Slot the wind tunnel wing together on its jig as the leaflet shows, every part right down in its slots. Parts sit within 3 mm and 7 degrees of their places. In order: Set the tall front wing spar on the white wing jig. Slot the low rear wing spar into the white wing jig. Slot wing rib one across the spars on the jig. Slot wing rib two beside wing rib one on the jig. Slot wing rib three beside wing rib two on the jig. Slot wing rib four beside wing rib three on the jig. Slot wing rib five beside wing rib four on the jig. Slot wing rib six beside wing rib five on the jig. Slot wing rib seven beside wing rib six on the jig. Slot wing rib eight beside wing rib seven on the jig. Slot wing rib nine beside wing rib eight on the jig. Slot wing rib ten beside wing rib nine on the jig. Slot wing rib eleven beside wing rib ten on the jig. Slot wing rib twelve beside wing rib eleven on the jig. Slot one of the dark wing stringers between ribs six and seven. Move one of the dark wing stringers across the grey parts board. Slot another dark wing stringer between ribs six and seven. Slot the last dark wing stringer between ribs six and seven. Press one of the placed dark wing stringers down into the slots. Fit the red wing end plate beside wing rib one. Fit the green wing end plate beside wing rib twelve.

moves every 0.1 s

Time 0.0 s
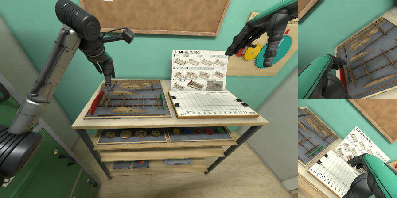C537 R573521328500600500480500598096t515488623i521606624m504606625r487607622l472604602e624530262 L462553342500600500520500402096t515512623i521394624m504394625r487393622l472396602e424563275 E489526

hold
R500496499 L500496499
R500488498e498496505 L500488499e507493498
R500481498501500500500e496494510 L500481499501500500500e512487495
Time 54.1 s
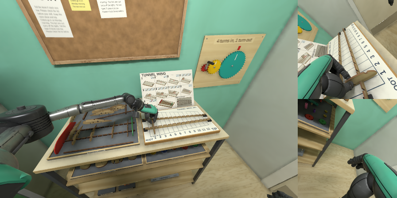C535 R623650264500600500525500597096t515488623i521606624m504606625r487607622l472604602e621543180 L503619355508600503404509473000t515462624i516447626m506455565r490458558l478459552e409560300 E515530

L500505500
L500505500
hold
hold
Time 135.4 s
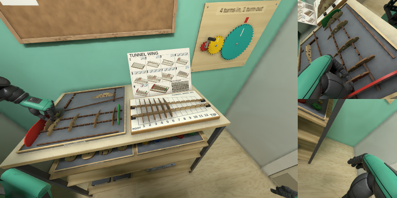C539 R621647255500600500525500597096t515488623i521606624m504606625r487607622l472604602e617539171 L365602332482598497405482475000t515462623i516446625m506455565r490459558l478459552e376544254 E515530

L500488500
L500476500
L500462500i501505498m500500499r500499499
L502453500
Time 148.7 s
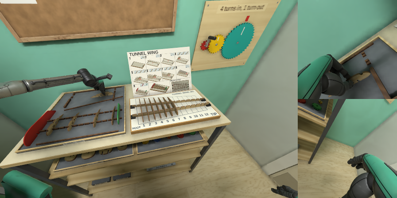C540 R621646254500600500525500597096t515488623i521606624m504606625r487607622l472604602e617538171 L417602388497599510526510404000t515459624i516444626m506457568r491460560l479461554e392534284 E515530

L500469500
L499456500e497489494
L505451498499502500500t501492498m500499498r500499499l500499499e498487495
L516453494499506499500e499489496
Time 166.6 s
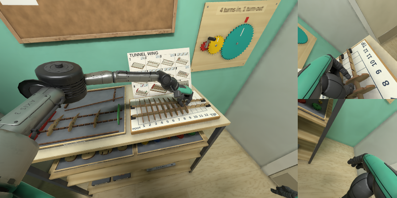C540 R621647255500600500525500597096t515488623i521606624m504606625r487607622l472604602e617539171 L545599352515599505405516473004t515466624i515440626m507456568r490459561l478460555e441537310 E515530

L500484500
L495472499t501500500m500500502r500500501l500501501
L485465497t500499500r500500502l500501502e483481496
L470471495m499501503l500501503
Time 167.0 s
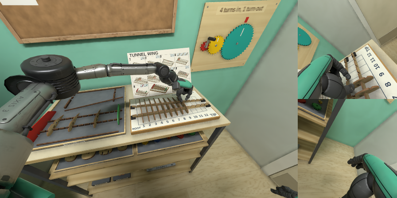C540 R621647255499600500525500597096t515488623i521606624m504606625r487607622l472604602e617539171 L543589351515599505405516473005t515468625i515440626m507456570r490459562l478460556e437532309 E515530

L456484493m499501503r500500502
L446497493499500501500m499500503r500500502
L443500493r500500502l501500501e451501483
L444500492499500501500m500499502r500500502l501500501e452500479
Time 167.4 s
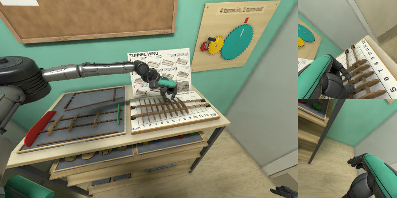C539 R621647255500600500525500597096t515488623i521606624m504606625r487607622l472604602e618539171 L520585348515599505405516473004t515467625i515440626m506457573r490459565l479461559e419531303 E515530

L444500491
L444500491
L443501492499501501500
L443501492
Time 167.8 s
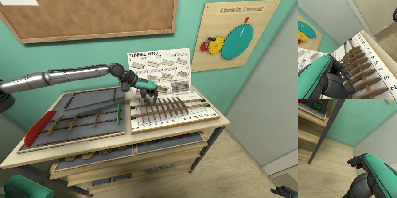C539 R621647255500600500525500597096t515488623i521606624m504606625r487607622l472604602e617539171 L500585344514599505405515473004t515467625i515440626m506456574r490459566l479461559e400534292 E515530

L444501492
L444500492499500502500
L444501492
L444500492
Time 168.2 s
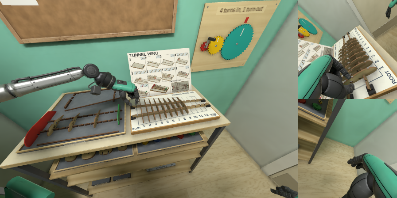C539 R621647255500600500525500597096t515488623i521606624m504606625r487607622l472604602e617539171 L474585340513599505405514473004t515467625i515440626m506456574r490459566l479461559e387538278 E515530

L443501492499501501500
L443500492
L443501492
L444500493499500501500
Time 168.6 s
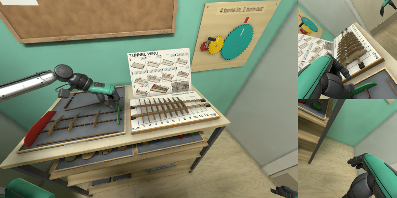C539 R621647255500600500525500597096t515488623i521606624m504606625r487607622l472604602e618539171 L451585336513599504404513474004t515467625i515440626m506456574r490459566l479461559e379541262 E515530

L443501493
Re500500499 L443501492e493508473
L443501492499501501500e495509475
L444500492e496508479
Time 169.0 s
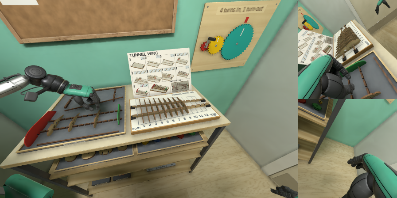C539 R621647255500600500525500597096t515488623i521606624m504606625r487607622l472604602e617539171 L429585333512599504404513474004t515467625i515440626m506456574r490459566l479461559e376543250 E515530

L443500492499500502500e498505482
L443500492
L444500492
L444501492
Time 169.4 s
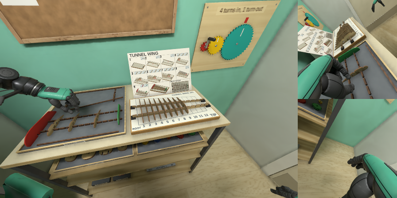C539 R621647255500600500525500597096t515488623i521606624m504606625r487607622l472604602e617539171 L406585329511599504404512474004t515467625i515440626m506456574r490459566l479461559e375545243 E515530

L444500493499501501500
L443500493
L444500492
L450508493499500502500
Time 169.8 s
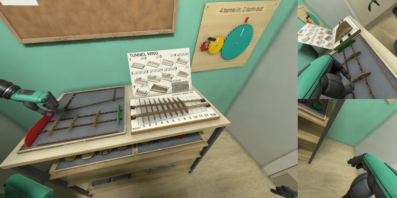C539 R621647255500600500525500597096t515488623i521606624m504606625r487607622l472604602e617539171 L383585325511599503404512474004t515467625i515440626m506456574r490459566l479461559e375545242 E515530

L460520495e501501506
L474528497e501502506
L488527499500500501500e501503503
L497518500
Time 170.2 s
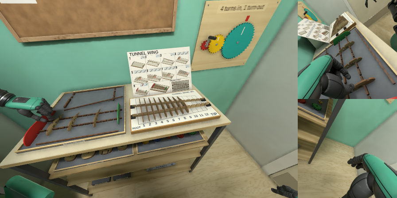C540 R621646254500600500525500597096t515488623i521606624m504606625r487607622l472604602e617538170 L374594324510599503404510474004t515467625i515440626m506456574r490459566l479461559e375544244 E515530

hold
hold
L500500500
hold
hold
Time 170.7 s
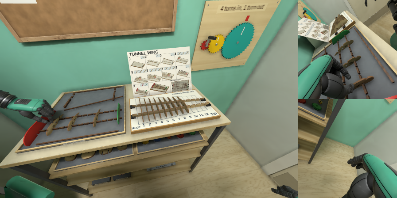C540 R621646254500600500525500597096t515488623i521606624m504606625r487607622l472604602e617538171 L374596324509600503404510474004t515467625i515440626m506456574r490459566l479461559e375544244 E515530

L500505499
L499509498499501499500
L499512498
L500512500
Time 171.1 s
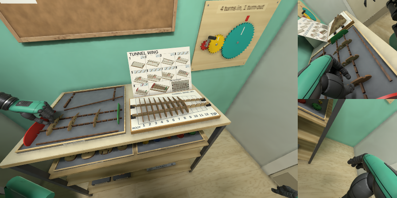C540 R621646255500600500525500597096t515488623i521606624m504606625r487607622l472604602e617538171 L373599323510599502404510475004t515467625i515440626m506456574r490459566l479461559e375544245 E515530

L500510500
L500507500
hold
hold
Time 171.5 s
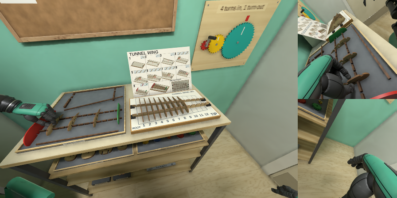C540 R621646254500600500525500597096t515488623i521606624m504606625r487607622l472604602e617538171 L374602323510599502404510475004t515467625i515440626m506456574r490459566l479461559e375544245 E515530

hold
Lt500494500i501506500
hold
Lt500494500i501507500
Lt500494499i501506499
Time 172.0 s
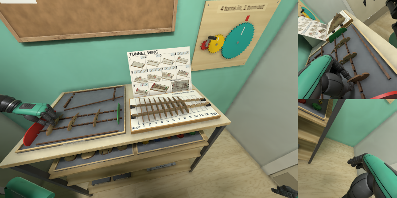C540 R621646254500600500525500597096t515488623i521606624m504606625r487607622l472604602e617538171 L374602323510599502404510475000t515462625i516445626m506456574r490459566l479461559e375544245 E515530

Lt500497499i500504499
Lt501493497i501507497m500500498r500500498l500500499
Lt501492497i501508497m500500497r500500497l500500497
Lt501491497i501509497
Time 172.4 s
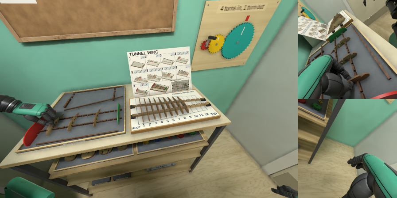C540 R621646254500600500525500597096t515488623i521606624m504606625r487607622l472604602e617538171 L374602323510599502404510475000t515461624i516446626m506456573r490459565l479461559e375544245 E515530

Lm500500497r500500497
L500494500m500500497r500500497l501499498
L500483500m500500497l501499498
L500468499m500500497r500500497l501499498
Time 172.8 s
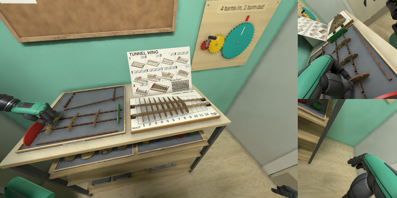C540 R621646254500600500525500597096t515488623i521606624m504606625r487607622l472604602e617538170 L374599323510599502404510475000t515461624i516447626m506456569r490459561l479460555e375544244 E515530

L500455499m500500497l500500498
L508451501
L521456504m500500497r500499498l500499498
L536469506
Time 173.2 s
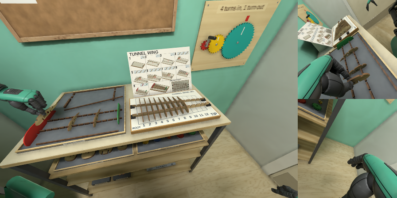C540 R621646255500600500525500597096t515488623i521606624m504606625r487607622l472604602e617538171 L377581324510599502404510475000t515461624i516447626m506456566r490459559l479460553e375543243 E515530

Re501500500 L548485507499500499500e500503499
L555496508498500499500e499503501
L558499510e500500504
L558503509
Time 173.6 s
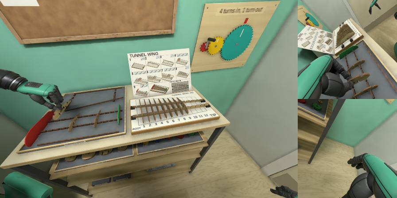C539 R621647255500600500525500597096t515488623i521606624m504606625r487607622l472604602e617540171 L399578328510599500404510475000t515461624i516447626m506456564r490459558l479459552e375545245 E515530

L559500510499500499500
L559500510
L558500510499499499500
L558500509
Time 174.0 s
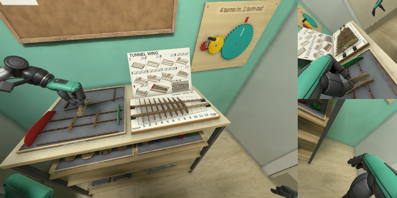C540 R621647255500600500525500597096t515488623i521606624m504606625r487607622l472604602e617539171 L422578332510599498404510474000t515461624i516447626m506456564r490459558l479459552e375543250 E515530

L558500509499500499500
L558501509
L558501510499500499500
L559501510
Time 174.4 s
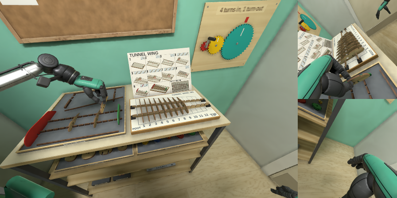C540 R621647255500600500525500597096t515488623i521606624m504606625r487607622l472604602e617539171 L446578336511599497404509474000t515461624i516447626m506456564r490459558l479459552e379540262 E515530

L559500510e515491535
L559500509499500499500e519489537
L558500509e523489537
L558501510e526491537
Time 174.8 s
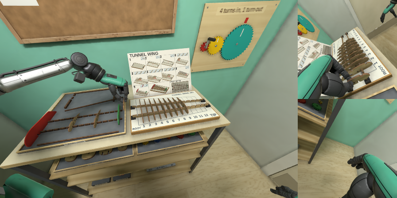C539 R621647255500600500525500597096t515488623i521606624m504606625r487607622l472604602e617540171 L470578340511599495404510474000t515461624i516447626m506456564r490459558l479459552e386536277 E515530

L558500511e530492537
L558500510499500500500e534490536
L558500510e537490534
L559500509499499499500e540493532
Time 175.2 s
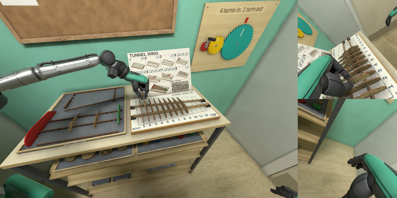C539 R621647255500600500525500597096t515488623i521606624m504606625r487607622l472604602e617540171 L494578345511599493404509474000t515461624i516447626m506456564r490459558l479459552e400532292 E515530

L559502509e542495529
L559501510500500499500e546496527
L558500510500500499500e549495524
L558501510e552497521
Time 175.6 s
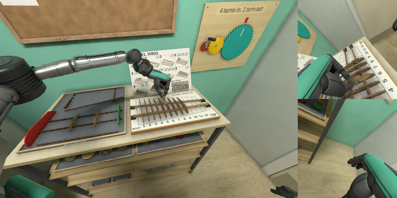C539 R621647255500600500525500597096t515488623i521606624m504606625r487607622l472604602e617540171 L517578349512599491404509474000t515461624i516447626m506456564r490459558l479459552e418530303 E515530

L559500510499499499500e554499517
L559501510e556501513
L558501510e558503509
L551509509500500499500e553508505
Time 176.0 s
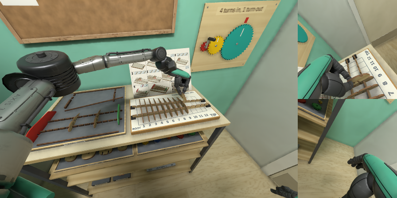C539 R621647255500600500525500597096t515488623i521606624m504606625r487607622l472604602e617540171 L538579352512599490404509473000t515461624i516447626m506456564r490459558l479459552e441530309 E515530

L539524506
L523534504
L509531503
L501521502
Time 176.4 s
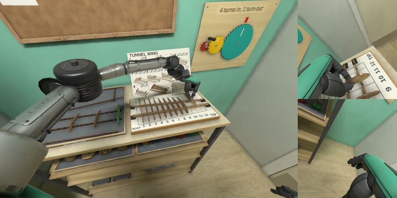C539 R621647255500600500525500597096t515488623i521606624m504606625r487607622l472604602e617540171 L552589355512599489404509474000t515461624i516447626m506456564r490459558l479459552e453536310 E515530

L499510501
hold
L500500500
hold
L500501500
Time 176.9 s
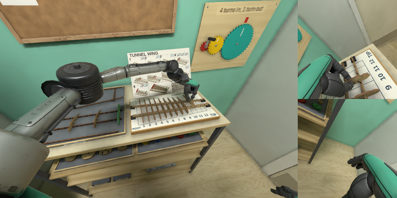C539 R621647255500600500525500597096t515488623i521606624m504606625r487607622l472604602e617540171 L552592355513599490404510473000t515461624i516447626m506456564r490459558l479459552e453538310 E515530

L499502500500499500500
L499503500500498499500
L499503500500497499500
L500504500
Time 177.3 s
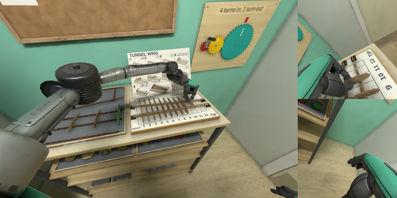C539 R621647255500600500525500597096t515488623i521606624m504606625r487607622l472604602e617540171 L552593355514599490405510471000t515461624i516447626m506456564r490459558l479459552e452538310 E515530

L500504500
L500505499501500500500
L500505499503500500500
L500505498505500501500
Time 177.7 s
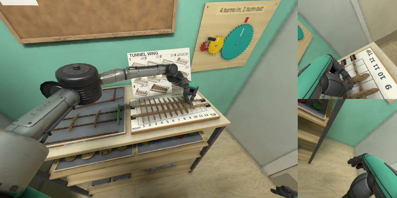C539 R621647255500600500525500597096t515488623i521606624m504606625r487607622l472604602e617540171 L552595355514599492405511471000t515461624i516447626m506456564r490459558l479459552e452539310 E515530

L500504497506500501500
L500503497506500501500e498490500
L500503498506500501500
L500504498505500501500
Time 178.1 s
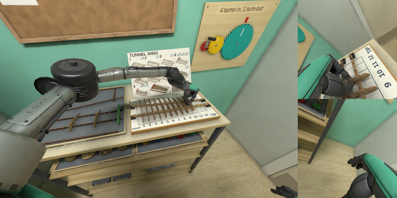C540 R621647255500600500525500597096t515488623i521606624m504606625r487607622l472604602e617539171 L552596354512599500405512472000t515461624i516447626m506456564r490459558l479459552e451535310 E515530

L500505499
L500505500
L500505500
L500504500
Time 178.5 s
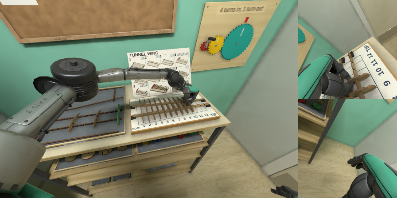C540 R621647255500600500525500597096t515488623i521606624m504606625r487607622l472604602e617539171 L552599354512599502405512472000t515461624i516447626m506456564r490459558l479459552e451536310 E515530

Lt502492498r500499500
hold
hold
Lt501496499i501504499
Lt500500499i500501500r500501500
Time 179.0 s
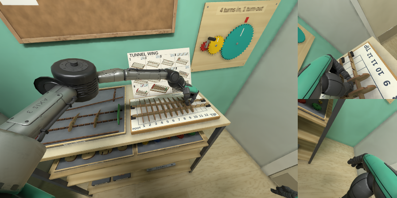C539 R621647255500600500525500597096t515488623i521606624m504606625r487607622l472604602e617539171 L552599354512599503405512472000t515461625i516447626m506456564r490458558l479459552e451536310 E515530

Lt500501500i500499500
Lt500502500i500499500
Lt500502500i500498499
Lt500503500i500497500
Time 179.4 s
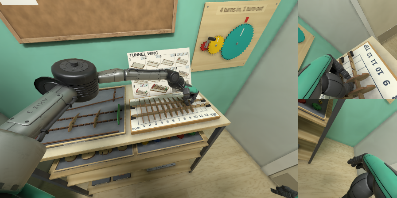C540 R621647255500600500525500597096t515488623i521606624m504606625r487607622l472604602e617539171 L552599354512599502405512472000t515463625i516445626m506456564r490459558l479459552e451536310 E515530

Lt500505500i499494500m500501503r500500502l500501502
Lt500503500m500501505r500500504l500501504
Lm500500504r500501503l500501503
Lm500500502r500500502
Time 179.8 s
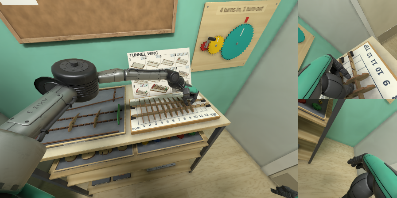C540 R621647255500600500525500597096t515488623i521606624m504606625r487607622l472604602e617539171 L552599354512599502405512472004t515467624i516440626m506457569r490459561l478460555e451536310 E515530

Lm500500502r500500502l500500502
Li500500499m500500502r500500502
L501499500m500500502
Lm500500502r500500502l500500502
L501494500m500500502
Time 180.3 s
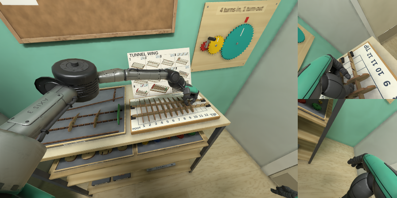C540 R621647255500600500525500597096t515488623i521606624m504606625r487607622l472604602e617539171 L553599354512599502405512472004t515467624i516440625m506457571r490459563l478460557e451536310 E515530

L500483500m500500502r500500502
L494472499m500500502
L484465498r500501502l501501501
L470470496e469480497
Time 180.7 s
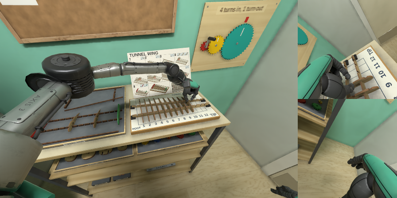C540 R621647255500600500525500597096t515488623i521606624m504606625r487607622l472604602e617539171 L551591354512599503405512472004t515467624i516439625m506457573r490459565l478460559e447531310 E515530

L455483494
L446496492
L442501492
L442501492500501501500e449500485
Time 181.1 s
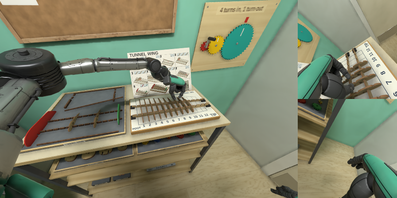C540 R621647255500600500525500597096t515488623i521606624m504606625r487607622l472604602e617539171 L530585351512599503405512472004t515467624i516439625m506457574r490460566l479461560e427528306 E515530

L442500492e452501482
L443500491e452504478
L443502491499501501500e453510475
L442501492e456510472
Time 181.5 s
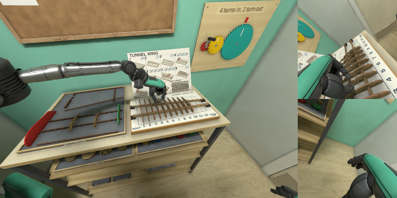C539 R621647255500600500525500597096t515488623i521606624m504606625r487607622l472604602e617540171 L507585347512599504405512472004t515467624i516439625m506457574r490460566l479461560e407530297 E515530

L442500492e460509470
L442501491e462511467
L443501491e466511466
L443500492499501501500e470510465
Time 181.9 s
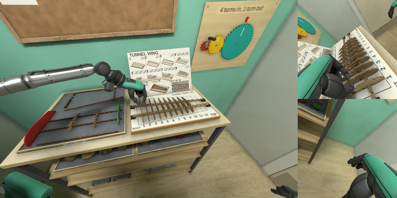C540 R621646255500600500525500597096t515488623i521606624m504606625r487607622l472604602e617539171 L483585343511599504405512473004t515467624i516439625m506457574r490460566l479461560e391534283 E515530

L443500492
L442500492
L442501492
L442501492
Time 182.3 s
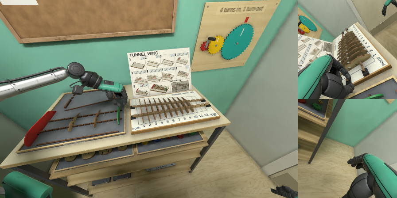C540 R621647255500600500525500597096t515488623i521606624m504606625r487607622l472604602e617539171 L460585339511599503404512473004t515467624i516439625m506457574r490460566l479461560e381539268 E515530

L442501492499501501500
L442501492
L443501492
L449508493
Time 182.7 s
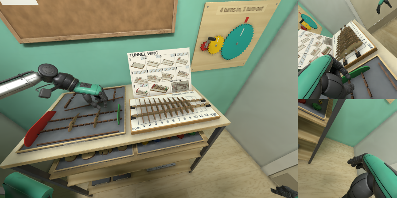C540 R621647255500600500525500597096t515488623i521606624m504606625r487607622l472604602e617539171 L437585335511599503404511474004t515467624i516439625m506457574r490460566l479461560e376543254 E515530

L460521495
L474530497
L488529499
L497520500
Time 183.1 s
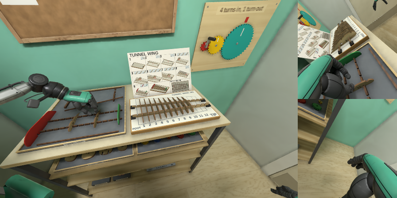C540 R621647255500600500525500597096t515488623i521606624m504606625r487607622l472604602e617539171 L425595334511599502404511474004t515467624i516439625m506457574r490460566l479461560e376544250 E515530

L500509500500501500500
hold
hold
hold
L500507500
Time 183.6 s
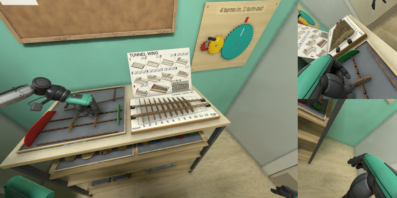C540 R621647255500600500525500597096t515488623i521606624m504606625r487607622l472604602e617539171 L425597334511599502404511475004t515467624i516439625m506457574r490460566l479461560e376544250 E515530

L501513501500500501500
L500515501
L500511501
L500507500
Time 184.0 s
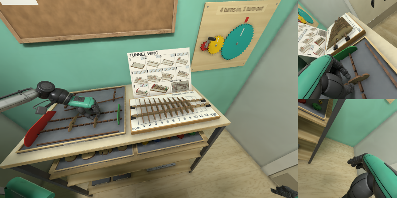C540 R621647255500600500525500597096t515488623i521606624m504606625r487607622l472604602e617539171 L425603334510599502404510475004t515467624i516439625m506457574r490460566l479461560e376544251 E515530

hold
hold
hold
Lt500495500i500504500
hold
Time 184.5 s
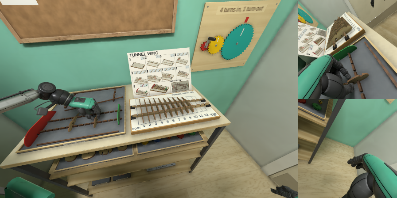C540 R621647255500600500525500597096t515488623i521606624m504606625r487607622l472604602e617539171 L425603334510599502404510475001t515465624i516441625m506457574r490460566l479461560e376544251 E515530

Lt500495500
Lt500495500i500504500
Lt500496500i500504500
Lt500495500
